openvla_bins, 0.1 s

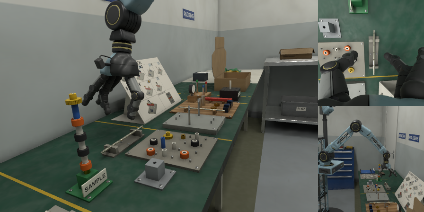R -127 14 653, -7 99 13, -85 -13 52, 75, tips 0 -50 175, 30 124 157, 0 48 178, -30 124 157. Camera 1079, -7 -96 -27

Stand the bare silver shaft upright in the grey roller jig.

126 129 133 134 127 120 125 128 128 128 128 128 128 128 128 128 128 128 128
